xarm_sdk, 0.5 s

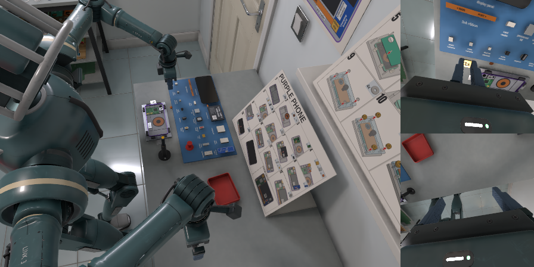R 358 -320 281, 0 0 -100, 0 -100 0, 110. L 410 365 61, 1 0 -100, -1 -100 0, 16. Base. Camera 302 -531 1004, 16 55 -82, 97 -22 4
right.set_servo_cartesian([358.4, -319.6, 281.4, -179.9, 0.0, 0.0])
right.set_gripper_position(850)
left.set_servo_cartesian([409.7, 364.7, 60.9, -180.0, -0.3, -0.7])
left.set_gripper_position(126)
base.move(0.0, 0.0, 0.0)

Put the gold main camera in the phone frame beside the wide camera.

left.set_servo_cartesian([358.0, 296.3, 43.8, -179.5, 0.1, -0.7])
left.set_gripper_position(108)
base.move(0.1, 0.0, 0.0)
